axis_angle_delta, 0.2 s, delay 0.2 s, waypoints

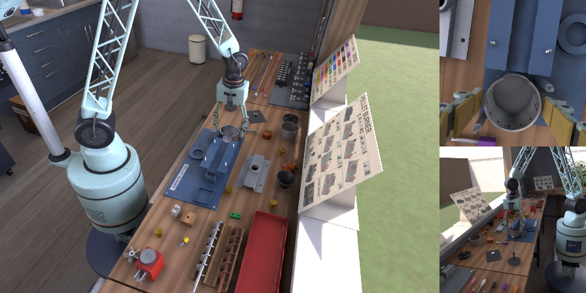R 324 -471 81, 0 0 -100, 0 100 0, 101. Base. Camera -608 -691 823, 72 20 -66, 30 -95 3

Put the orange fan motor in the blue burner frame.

position: 0.0 0.0 1.6; rotation: -0.27 -0.95 0.18 0.1
